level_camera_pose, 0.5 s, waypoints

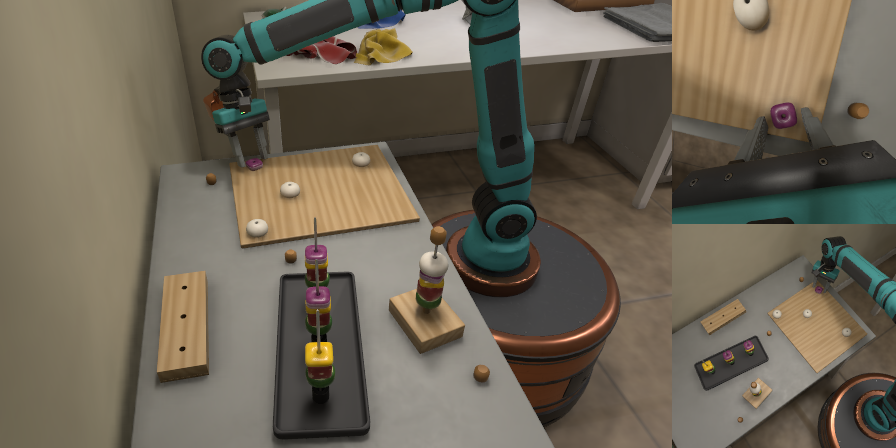R -193 626 1022, 19 95 -25, -81 1 -59, 48. Camera 660, 0 63 78, 100 0 0
R452656506519595475419501441048

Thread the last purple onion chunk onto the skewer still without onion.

R452658506519595475419500441028
